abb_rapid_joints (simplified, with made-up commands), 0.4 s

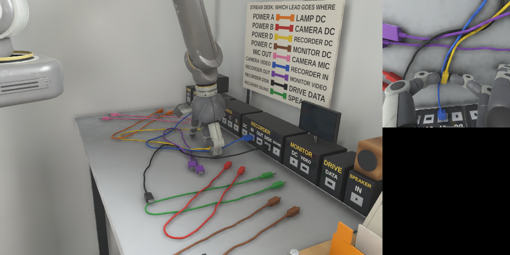R joints 29 48 10 114 -32 16 -62, 543 -170 867, 12 -3 -99, 46 89 3, 20, tips 0 -25 158, 30 121 161, 0 18 159, -30 122 159. Torso joints 879. Base. Camera -112 -824 1267, 62 71 -34, 75 -66 0
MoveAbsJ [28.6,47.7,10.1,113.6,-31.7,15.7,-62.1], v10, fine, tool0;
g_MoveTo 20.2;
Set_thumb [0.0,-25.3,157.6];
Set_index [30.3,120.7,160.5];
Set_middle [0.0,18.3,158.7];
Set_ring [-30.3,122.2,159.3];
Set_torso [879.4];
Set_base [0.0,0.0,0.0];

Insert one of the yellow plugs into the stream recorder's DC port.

MoveAbsJ [27.8,47.9,9.2,114.5,-31.7,14.2,-61.1], v20, fine, tool0;
g_MoveTo 21.0;
Set_thumb [0.0,-23.3,157.6];
Set_index [30.3,125.7,155.2];
Set_middle [0.0,21.3,159.7];
Set_ring [-30.3,125.9,155.5];
Set_base [-0.1,0.0,0.0];
